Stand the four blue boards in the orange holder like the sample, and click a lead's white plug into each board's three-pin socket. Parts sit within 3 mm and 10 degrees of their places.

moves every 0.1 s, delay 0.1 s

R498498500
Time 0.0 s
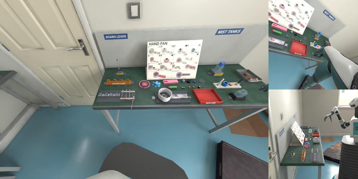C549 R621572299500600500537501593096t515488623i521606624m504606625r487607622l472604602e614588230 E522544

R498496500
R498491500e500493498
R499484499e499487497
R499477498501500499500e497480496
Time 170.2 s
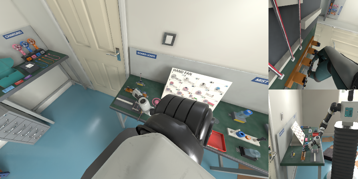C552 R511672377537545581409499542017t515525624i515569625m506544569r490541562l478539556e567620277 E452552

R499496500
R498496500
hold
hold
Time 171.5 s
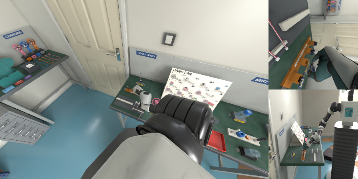C552 R511668378532568566411498545017t515524624i515569625m506544569r490541562l478539556e570617280 E452552

R499494502481500508500
R499495502480499507500
R499495502480498506500
R499495502480498506500
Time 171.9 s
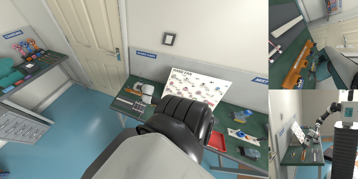C552 R510667378522586546410500544017t515524624i515569625m506544569r490541562l478539556e577608292 E452552

R499495502480498506500
R499496503480498506500
R499498503480499506500
R499498503480499507500
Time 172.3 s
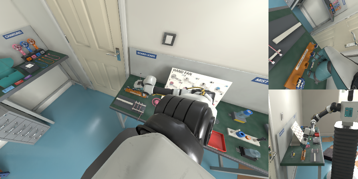C552 R510667378514597521409504541017t515524624i515569625m506544569r490541562l478539556e581594305 E452552

R500498503481499507500
R500498503481500508500
R500499502480501509500
R499499502481501509500
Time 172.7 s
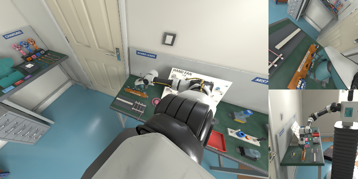C552 R510667378503600495408505539017t515524624i515569625m506544569r490541562l478539556e579588314 E452552

R499500501481502510500
R499500501482503510500
R500501501483503510500
R500500501486502509500
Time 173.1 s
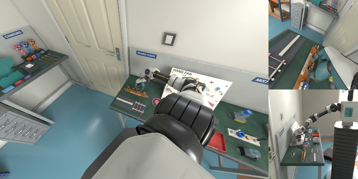C552 R509667378489595470409502540017t515524624i515569625m506544569r490541562l478539556e572591318 E452552

R499500500490502507500
R499499499494501503500
hold
R500498499
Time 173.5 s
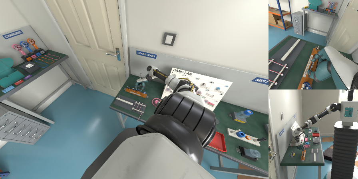C552 R509668378481589459409500542017t515524624i515569625m506544569r490541562l478539556e566595320 E452552

hold
hold
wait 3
R500498498t499503500
hold
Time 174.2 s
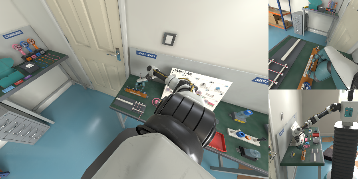C552 R509668378481589459409500542017t515524624i515569625m506544569r490541562l478539556e566595320 E452552

hold
hold
R499499499499500501500
R499500499497500501500
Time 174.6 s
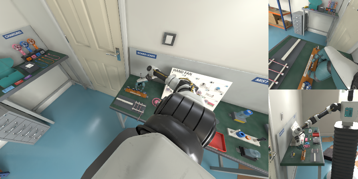C552 R509668378481589459409500542017t514524624i515569625m506544569r490541562l478539556e566595320 E452552

R499502499496501498500
R499503499496501494500
R499504499496500493500
R498502500497500494500
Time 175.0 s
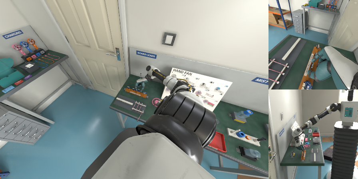C552 R509669378484587454410506542017t514524624i515569625m506544569r490541562l478539556e563597320 E452552

R498501499498500496500
R499499499
hold
hold
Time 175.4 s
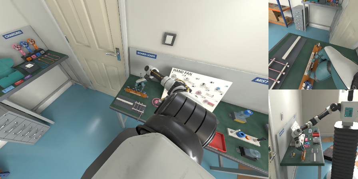C552 R509670378488587452410511542017t514524624i515569625m506544569r490541562l478539556e560599321 E452552

hold
R500499499
R500500499t501504499
R499500499499500500500
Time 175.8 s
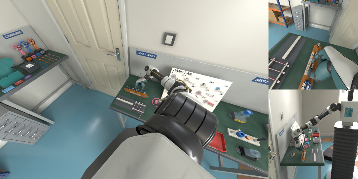C552 R509670378488587452410511542017t514524624i515569625m506544569r490541562l478539556e560599321 E452552

R498500499
R498499499500500502500
R500499498502501504500
R501499498503501505500
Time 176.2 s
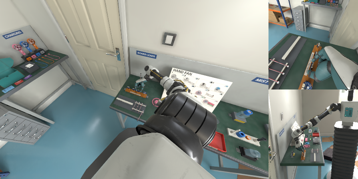C552 R509671378486586452410509542017t515524624i515569625m506544569r490541562l478539556e560600321 E452552

R501500498503500506500
R501500498503500506500
R501501499502500505500
R501501499
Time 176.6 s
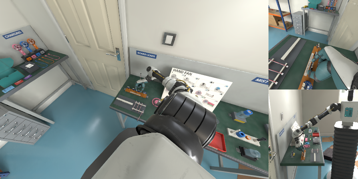C552 R509672378479587455410500543017t515524624i515569625m506544569r490541562l478539556e561599320 E452552

R500501498
R499500498
hold
hold
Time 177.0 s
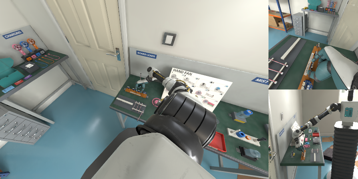C552 R509672378478587455410499543017t515524624i515569625m506544569r490541562l478539556e561599320 E452552

R500498499
hold
hold
Rt501503500i501498500
Rt500501500i500499500
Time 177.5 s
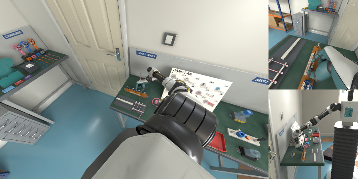C552 R510672378478587455410499543017t515524624i515569625m506544569r490541562l478539556e561599320 E452552

Rt500499500i500501500
Rt500497500i500503500
Rt500497500
Ri500503500
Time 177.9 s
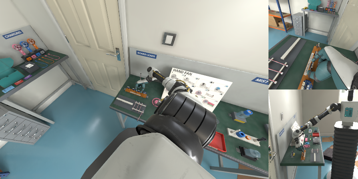C552 R510672378478587455410499543019t515523624i515570626m506544569r490541562l478539556e561599320 E452552

Rm500500502r500500502l500500502
Rm500500504
Rr500500502
Rr500500502l501500502
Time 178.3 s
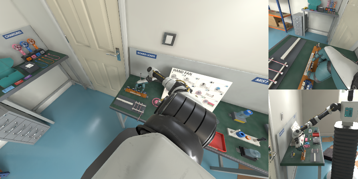C552 R510672378478587455410499543022t515521624i515573626m506543572r490541563l478539558e561599320 E452552

Rm500500501
R499494499m500500501
R499489499r500499501
R500484499502500499500
R501483498503499498500
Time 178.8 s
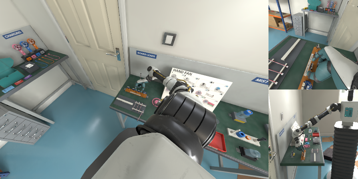C552 R509670378478587455410499543023t515521624i515574626m506543574r490541566l479539559e562598320 E452552

R502486497507499495500
R501490495512498492500
R502494494515497490500
R502495494516497490500
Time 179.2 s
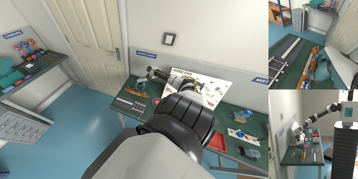C552 R511666377487593466409502541023t515521624i515574626m506543574r490540566l479539559e570592319 E452552

R503496494516498490500
R503497493517498490500
R503498493518499491500
R503498493518499492500
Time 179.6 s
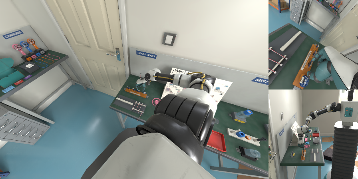C552 R513665376502599488408506539023t515521624i515574626m506543574r490540566l479539559e579581318 E452552

R503498493517500493500
R502498493516500494500
R502499493516500495500
R503500493517501495500
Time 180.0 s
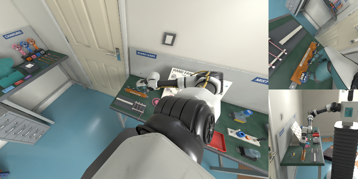C552 R515665375512598514409506540023t515521624i515574626m506543574r490540566l479539559e585577314 E452552

R504500494518501495500
R505501494519502494500
R505501494519502494500
R504502494520502495500
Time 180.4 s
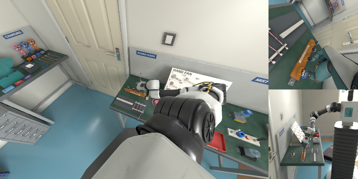C552 R517666373519592534410502543023t515521624i515574626m506543574r490540566l479539559e587584306 E452552

R504503494520501494500
R505504494519500494500
R505504495519500493500
R504505495519499493500
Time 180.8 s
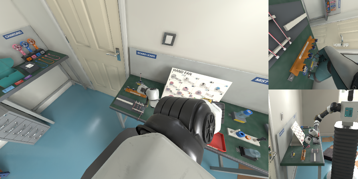C552 R520667372527576559411497545023t515521624i515574626m506543574r490540566l479539559e586600288 E452552

R503506495518498492500
R504506495517497491500
R504507496516496491500
R503507497515496492500
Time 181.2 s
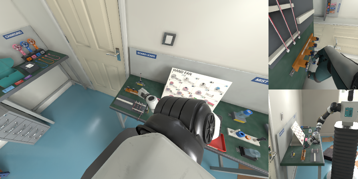C552 R522669371533556576409498541023t515521624i515574626m506543574r490540566l479539559e583606280 E452552

R502507498511496494500
R501506501
R501505502502499498500
R500503502
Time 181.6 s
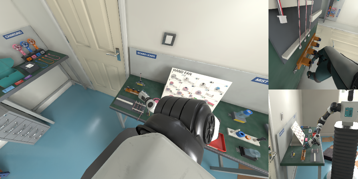C552 R523672371533546582407499538023t515521624i515574626m506543574r490540566l479539559e581608279 E452552

R499501501
hold
hold
R499499500
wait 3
